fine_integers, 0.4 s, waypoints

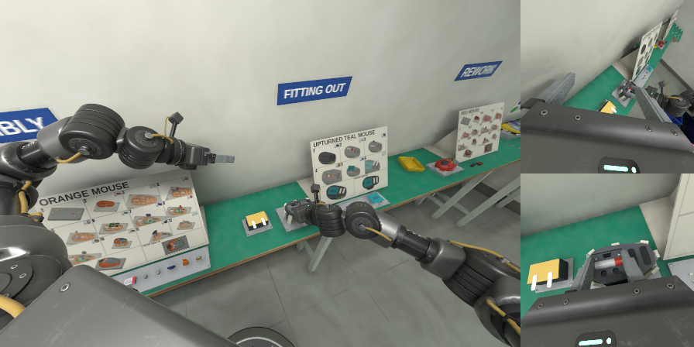R 587 42 81, 60 49 -63, 64 -77 0, 49. L 503 310 321, 77 -37 -52, -31 -93 21, 110. Base. Camera 129 29 642, 70 26 -66, 35 -94 0
58720,4208,8141,-24476,-8807,-11653,4903,50269,30954,32083,24650,-2457,13122,11000,0,0,0

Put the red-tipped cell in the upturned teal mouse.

58724,4258,8328,-24472,-8802,-11654,6403,50276,30951,32079,24650,-2459,13124,11000,-17,0,0
